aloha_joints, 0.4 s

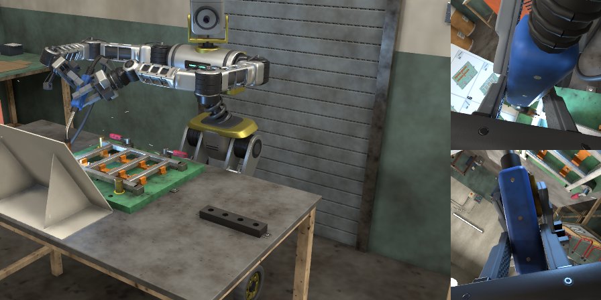R joints 97 70 -93 90 -22 66 55, 476 -227 282, 14 93 -35, -68 -17 -72, 37. L joints 93 0 -89 88 -140 51 10, 508 -215 244, 63 -63 -45, -68 -17 -71, 44. Torso joints 366. Base. Camera 1678 1086 726, -79 -49 -36, -53 85 2
[1.615, 0.001, -1.553, 1.541, -2.449, 0.882, 0.175, 0.40, 1.698, 1.227, -1.616, 1.564, -0.392, 1.143, 0.962, 0.34, 0.366, 0.000, 0.000, 0.000]

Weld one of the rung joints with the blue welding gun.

[1.614, 0.010, -1.551, 1.553, -2.451, 0.885, 0.179, 0.38, 1.698, 1.226, -1.614, 1.568, -0.390, 1.138, 0.966, 0.24, 0.366, 0.000, 0.000, 0.000]
